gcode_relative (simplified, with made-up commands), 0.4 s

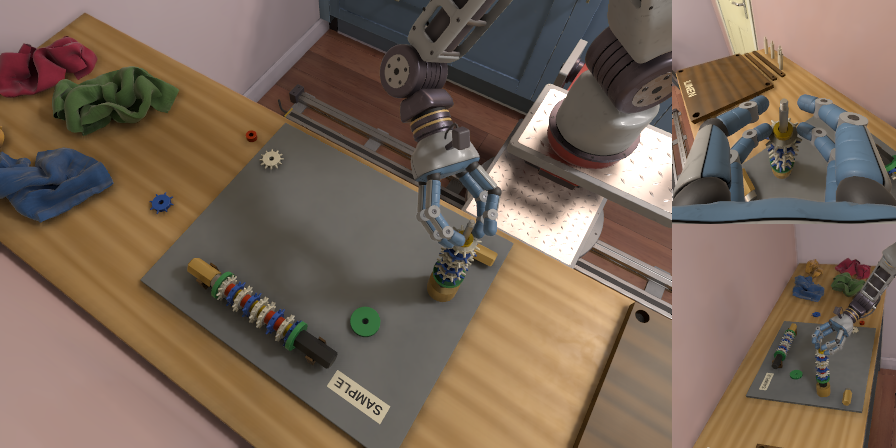R 723 -92 244, 55 73 -40, 81 -59 4, 31, tips 18 -24 147, 18 23 146, -18 23 147, -18 -23 146. Base. Camera 1074 -55 853, -37 -30 -88, -57 82 -4

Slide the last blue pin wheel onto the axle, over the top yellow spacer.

G91 G1 X-2.0 Y-2.2 Z0.0 A0.0 B0.0 C0.0 S33.1
